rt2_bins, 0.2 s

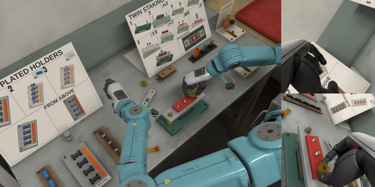R 415 54 111, 0 0 -100, 70 71 0, 9, tips 11 30 124, 19 62 125, 7 44 73. L 565 330 173, 54 10 -84, -83 24 -50, 27, tips 16 -18 106, 16 -76 108, 6 -43 74. Base. Camera 29 614 1006, 46 -37 -81, -64 -77 -2

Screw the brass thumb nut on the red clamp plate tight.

0 128 128 128 128 128 128 254 128 128 128 127 128 128 128 128 128 128 128 128 128 128 128 184 128 128 128 128 128 128 128 128 128 128 128 128
